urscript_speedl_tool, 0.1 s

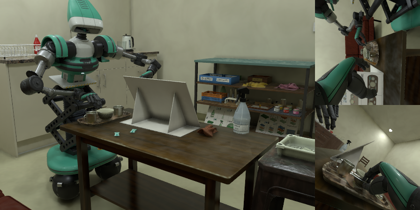R -363 413 1757, 52 69 -49, 50 -72 -48, 4, tips 16 38 125, 24 57 126, 6 56 125, -10 43 56, -22 41 51. L -79 330 1882, 19 74 -64, 96 0 28, 70, tips 15 -4 125, 24 -89 126, 6 -89 126, -10 -40 66, -22 -39 59. Base. Camera 1092, 0 22 98, 100 0 0

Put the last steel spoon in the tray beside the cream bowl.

speedl(in_tool([-0.014, -0.034, 0.048, 0.00, 0.00, 0.00]), a=5) # right
rq_move(255) # right
set_thumb([0.000, 0.000, 0.000]) # right
set_index([0.000, 0.000, 0.000]) # right
set_middle([0.000, 0.000, 0.000]) # right
set_ring([0.000, 0.000, 0.000]) # right
set_little([0.000, 0.000, 0.000]) # right
speedl(in_tool([0.000, 0.000, 0.000, 0.00, 0.00, 0.00]), a=5) # left
rq_move(68) # left
set_thumb([0.000, 0.000, 0.000]) # left
set_index([0.000, 0.000, 0.000]) # left
set_middle([0.000, 0.000, 0.000]) # left
set_ring([0.000, 0.000, 0.000]) # left
set_little([0.000, 0.000, 0.000]) # left
set_base([0.000, 0.000, 0.00])
